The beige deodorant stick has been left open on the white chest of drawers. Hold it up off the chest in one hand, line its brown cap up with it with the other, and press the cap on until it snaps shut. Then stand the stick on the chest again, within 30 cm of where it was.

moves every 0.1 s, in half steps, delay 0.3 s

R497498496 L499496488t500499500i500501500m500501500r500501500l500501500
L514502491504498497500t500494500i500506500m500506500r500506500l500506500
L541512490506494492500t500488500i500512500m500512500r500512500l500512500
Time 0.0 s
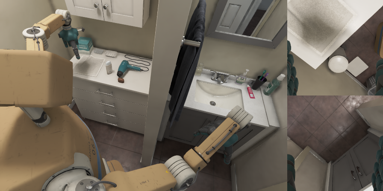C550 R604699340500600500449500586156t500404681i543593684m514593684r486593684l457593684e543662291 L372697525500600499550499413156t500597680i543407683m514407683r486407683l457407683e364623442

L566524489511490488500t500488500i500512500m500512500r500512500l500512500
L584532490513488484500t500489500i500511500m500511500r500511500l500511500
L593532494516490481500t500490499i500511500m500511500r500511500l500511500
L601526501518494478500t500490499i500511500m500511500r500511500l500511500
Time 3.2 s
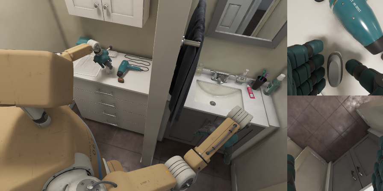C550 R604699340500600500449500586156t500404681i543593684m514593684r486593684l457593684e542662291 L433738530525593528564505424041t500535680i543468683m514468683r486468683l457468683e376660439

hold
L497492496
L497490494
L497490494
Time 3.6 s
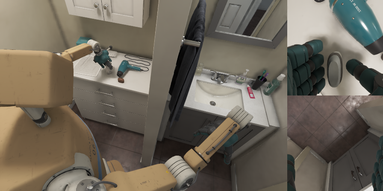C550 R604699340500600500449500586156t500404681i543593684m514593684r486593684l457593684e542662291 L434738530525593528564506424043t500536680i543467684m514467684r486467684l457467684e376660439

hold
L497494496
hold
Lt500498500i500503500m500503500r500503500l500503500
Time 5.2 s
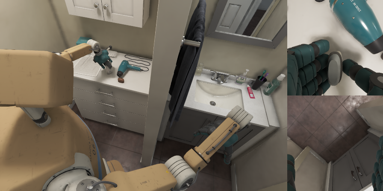C550 R604699340500600500449500586156t500404681i543593684m514593684r486593684l457593684e542662291 L433737529525593528564505424021t500525680i543479684m514479684r486479684l457479684e375659439

R468552501512516515500t500510499i500489499m500489499r500489499l500489499 L519470415492494498500
R461558505512518520500t500509499i500489500m500489500r500489500l500489500 L520488396488488498500
R460560504512520520500t500510499i500489500m500489500r500489500l500489500 L519496393482482495500
R459562506510520519500t500510499i500488500m500488500r500488500l500488500 L519500395476478494500
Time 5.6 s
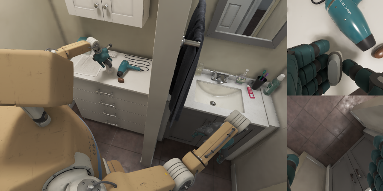C550 R600706341494600505456493590141t500414681i543581684m514581684r486581684l457581684e541665289 L435730523525593527566504425020t500525680i543479684m514479684r486479684l457479684e370654439

R457562505510520519500t500511500i500489500m500489500r500489500l500489500 L516502396473478495500
R455560504511520522500t500511500i500489500m500489500r500489500l500489500 L516504396473478495500
R454558501510520521500t500511500i500489500m500489500r500489500l500489500 L517506394471476494500
R454554498510520521500t500511500i500489500m500489500r500489500l500489500 L519508395471476496500
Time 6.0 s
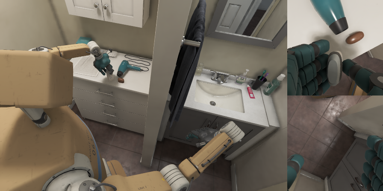C550 R590722343479597516474479594114t500427681i543566684m514566684r486566684l457566684e537674285 L440730497524596516577491436020t500525680i543479684m514479684r486479684l457479684e360648436

R452554497508520520500t500511500i500489500m500489500r500489500l500489500 L518510397471478499500
R448554496508520520500t500511500i500490500m500490500r500490500l500490500 L520514396471478499500
R445552496508520520500t500511500i500495500m500495500r500495500l500495500 L524516397471476499500
R443550493505520521500t500505500i500500499m500500499r500500499l500500499 L526520398471476499500
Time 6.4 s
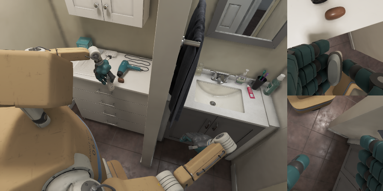C550 R582733344469592525490471595093t500436681i543555684m514555684r486555684l457555684e534679281 L443732478525597503585480452020t500525680i543479684m514479684r486479684l457479684e357647434

R443546493505518521500t500505500i500497500m500497500r500497500l500497500 L527522401471478499500
R439544491505518521500t500501500i500498500m500498500r500498500l500498500 L528526402470478500500
R438542490505518521500t500505500i500497500m500497500r500497500l500497500 L532528404472478501500
R436540489503518520500t500503500 L534530405474478502500
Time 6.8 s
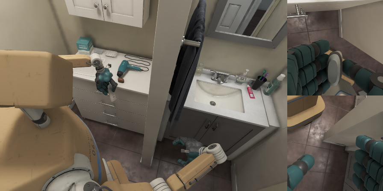C550 R568746344459584535511467594078t500445681i543549683m514549683r486549683l457549683e525689275 L449738453527595486592471475020t500525680i543479684m514479684r486479684l457479684e357659429

R437538487503518520500t500512498i500495499m500495499r500495499l500495499 L533532407473478504500
R434538488505516521500t500503500i500499500m500499500r500499500l500499500 L534534407473478504500
R433538490505516521500t500507499i500497500m500497500r500497500l500497500 L536536408476476503500
R434536493505516521500t500498500i500502500m500502500r500502500l500502500 L538536409477476501500
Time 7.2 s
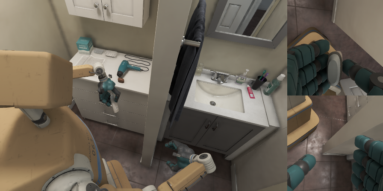C550 R556754343453578542527467591073t500448681i543547683m514547683r486547683l457547683e518696271 L455744436528592474595469494020t500525680i543479684m514479684r486479684l457479684e360673422

R434538493506518519500 L536536408477476501500
R436538494506518519500i500502500m500502500r500502500l500502500 L536536408478478502500
R435540495507516522500 L536534408479478501500
R436540498507516522500 L539534408479476501500
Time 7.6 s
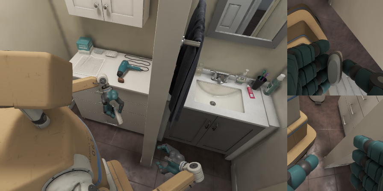C550 R542763341448569551543470585066t500453680i543545683m514545683r486545683l457545683e508702266 L464752416532587462595472517020t500525680i543479684m514479684r486479684l457479684e366690408

R436542501509516522500 L538532409480476499500
R437542504509516522500 L537532407480478499500
R439544504510516521500 L534530407482478500500
R444542505510514521500 L536530408483476498500
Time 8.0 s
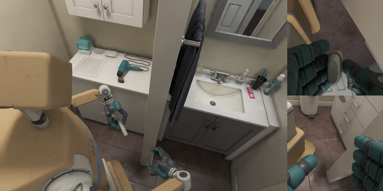C550 R527773341445556562559474576069t500451680i543546683m514546683r486546683l457546683e495708262 L473761394540580455589478540020t500525680i543479684m514479684r486479684l457479684e375705383

R449538503509512518500 L534528412483478498500
R460528504508508515500 L528524424486482497500
R470522502505506512500 L522516444488486498500
R483510502503504506500 L509508469494492499500
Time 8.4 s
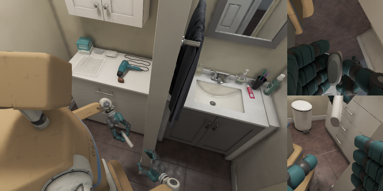C550 R515782343444542571571479568069t500451680i543546683m514546683r486546683l457546683e490710262 L481768374548573452581484557020t500525680i543479684m514479684r486479684l457479684e381710360

L504500488
L498496499
hold
hold
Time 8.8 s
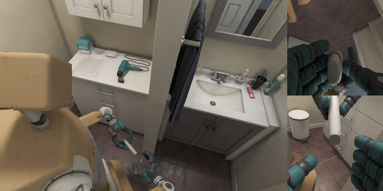C550 R510785343444537574574481565069t500451680i543546683m514546683r486546683l457546683e490709263 L485771366552570452577486563020t500525680i543479684m514479684r486479684l457479684e384710351

hold
R498496499 L499498502
R496494498 L499500502
hold
